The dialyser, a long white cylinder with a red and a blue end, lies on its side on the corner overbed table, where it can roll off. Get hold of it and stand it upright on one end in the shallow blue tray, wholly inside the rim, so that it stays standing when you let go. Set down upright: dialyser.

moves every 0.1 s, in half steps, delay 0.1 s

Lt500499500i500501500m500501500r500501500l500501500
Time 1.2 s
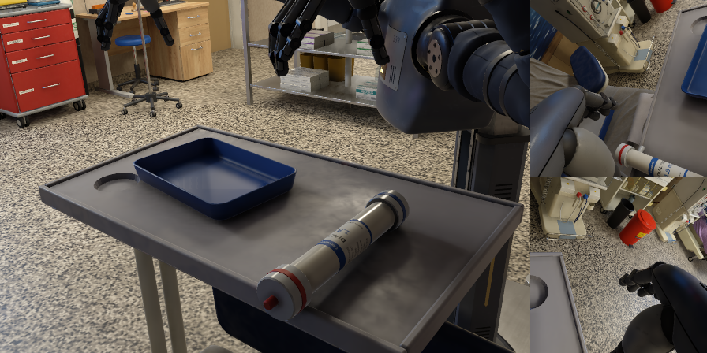C524 R436542506500600500401500490096t515488623i521606624m504606625r487607622l472604602e490519580 L516533408500600500599500510096t515512623i521394624m504394625r487393622l472396602e584549394

L501508498503504499500t500491501i500509501m500509500r500509500l500507504
L500520494507512498500i500508501m500512500r500512500l500508504
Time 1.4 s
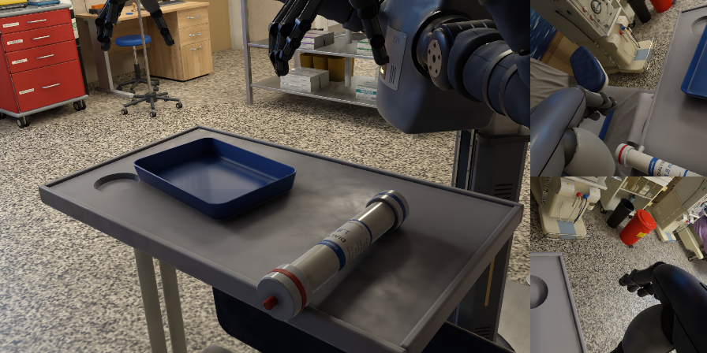C524 R436542506500600500401500490096t515488623i521606624m504606625r487607622l472604602e490519580 L516534408500600501600500509096t515509624i521398625m504397625r487396622l472398603e584549394

L500536487509520497500t500492501i500507501m500510500r500510500
L499550483514528496500t500495500i500505500l500502501
